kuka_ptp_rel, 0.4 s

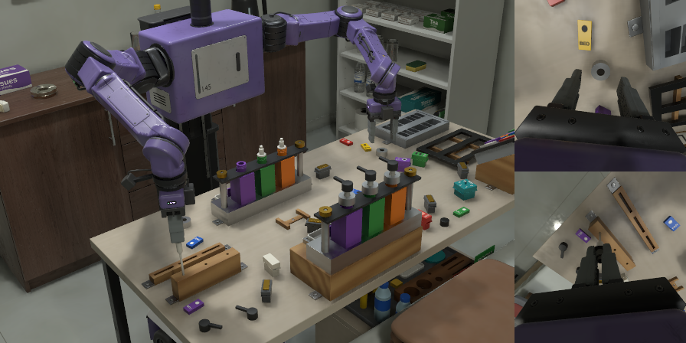R joints 131 48 24 71 -28 -84 -31, 564 -471 163, 0 0 -100, -83 55 0, 12. L joints 83 82 84 114 -68 -94 28, 430 376 62, 0 0 -100, 55 84 0, 58. Torso joints 736. Base. Camera 1576 -1066 926, -68 56 -47, 65 76 -5

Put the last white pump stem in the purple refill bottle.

R: PTP_REL {A1 6.28, A2 -0.73, A3 -1.07, A4 2.13, A5 2.80, A6 -5.20, A7 2.97}
R: GRIP(0.0)
